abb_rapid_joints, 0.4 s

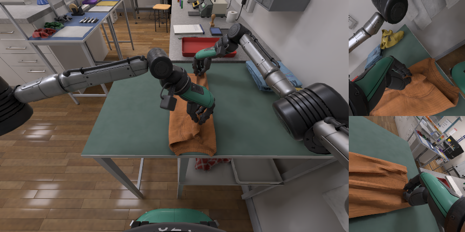R joints 73 14 -38 41 69 -70 -47, 689 -117 931, 3 5 -100, 56 83 6, 0, tips 16 45 122, 21 57 126, 4 55 124, -13 51 122, -28 53 110. L joints 82 30 -82 106 89 -57 -16, 401 -78 956, 0 -3 -100, -3 100 -3, 0, tips 15 -42 123, 23 -53 126, 4 -53 125, -13 -47 122, -27 -49 109. Torso joints 266. Base. Head 0 45. Camera 124 0 1314, 63 0 -78, 0 -100 0
T_ROB_R: MoveAbsJ [72.6,13.8,-37.9,41.0,68.8,-69.6,-46.6], vmax, fine, tool0;
T_ROB_R: g_MoveTo 0.0;
T_ROB_R: Set_thumb [15.7,45.0,121.6];
T_ROB_R: Set_index [21.0,57.3,125.5];
T_ROB_R: Set_middle [4.3,55.4,123.9];
T_ROB_R: Set_ring [-12.8,51.5,122.0];
T_ROB_R: Set_little [-27.9,53.3,109.5];
T_ROB_L: MoveAbsJ [82.4,30.2,-81.9,106.5,89.1,-56.6,-16.0], vmax, fine, tool0;
T_ROB_L: g_MoveTo 0.0;
T_ROB_L: Set_thumb [15.2,-41.7,123.1];
T_ROB_L: Set_index [22.9,-53.0,125.8];
T_ROB_L: Set_middle [4.0,-53.3,125.0];
T_ROB_L: Set_ring [-12.9,-47.4,121.7];
T_ROB_L: Set_little [-27.4,-49.2,109.5];
Set_torso [265.8];
Set_base [0.0,0.0,0.0];
Set_head [0.0,45.0];

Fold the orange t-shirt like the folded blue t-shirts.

T_ROB_R: MoveAbsJ [72.3,13.7,-38.0,41.2,68.7,-69.4,-46.5], vmax, fine, tool0;
T_ROB_R: Set_thumb [17.7,58.8,115.5];
T_ROB_R: Set_index [20.1,44.3,120.5];
T_ROB_R: Set_middle [4.5,52.6,122.4];
T_ROB_R: Set_ring [-12.8,51.8,122.0];
T_ROB_R: Set_little [-27.9,53.2,109.5];
T_ROB_L: MoveAbsJ [81.8,30.7,-82.1,106.6,88.8,-56.3,-16.5], vmax, fine, tool0;
T_ROB_L: Set_thumb [17.9,-59.8,115.1];
T_ROB_L: Set_index [20.2,-40.0,120.3];
T_ROB_L: Set_middle [3.9,-48.0,122.7];
T_ROB_L: Set_ring [-12.8,-47.1,121.6];
T_ROB_L: Set_little [-27.4,-49.1,109.5];
Set_base [0.1,-0.1,0.0];
Set_head [0.0,44.9];
